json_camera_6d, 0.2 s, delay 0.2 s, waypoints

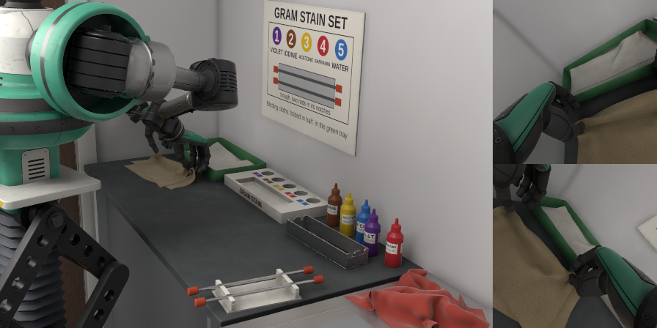R -150 15 1726, 10 92 39, 61 -36 71, 0, tips 18 49 120, 24 60 125, 4 53 124, -12 52 122, -27 54 109. L -246 -51 1872, 12 93 35, -75 31 -58, 29, tips 15 -25 124, 21 -68 125, 4 -69 125, -13 -69 122, -28 -71 109. Base. Camera 1422, 1 -95 -31
{"right": {"position": [-0.150, 0.015, 1.726], "rotation": [-0.789, -0.167, 0.591, 0.607, -0.361, 0.708], "gripper": 0.000, "thumb": [0.018, 0.049, 0.120], "index": [0.024, 0.060, 0.125], "middle": [0.004, 0.053, 0.124], "ring": [-0.012, 0.052, 0.122], "little": [-0.027, 0.054, 0.109]}, "left": {"position": [-0.246, -0.051, 1.872], "rotation": [0.646, 0.200, -0.736, -0.754, 0.314, -0.577], "gripper": 0.029, "thumb": [0.015, -0.025, 0.124], "index": [0.021, -0.068, 0.125], "middle": [0.004, -0.069, 0.125], "ring": [-0.013, -0.069, 0.122], "little": [-0.028, -0.071, 0.109]}, "base": [0.000, 0.000, 0.000]}

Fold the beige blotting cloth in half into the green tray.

{"right": {"position": [-0.150, 0.015, 1.727], "rotation": [-0.789, -0.167, 0.591, 0.607, -0.361, 0.708], "gripper": 0.000, "thumb": [0.020, 0.069, 0.108], "index": [0.020, 0.041, 0.117], "middle": [0.004, 0.048, 0.121], "ring": [-0.012, 0.053, 0.122], "little": [-0.028, 0.055, 0.109]}, "left": {"position": [-0.246, -0.062, 1.869], "rotation": [0.611, 0.229, -0.757, -0.788, 0.260, -0.558], "gripper": 0.035, "thumb": [0.015, -0.021, 0.124], "index": [0.021, -0.073, 0.125], "middle": [0.004, -0.073, 0.125], "ring": [-0.013, -0.073, 0.122], "little": [-0.028, -0.075, 0.109]}, "base": [0.000, 0.000, 0.000]}
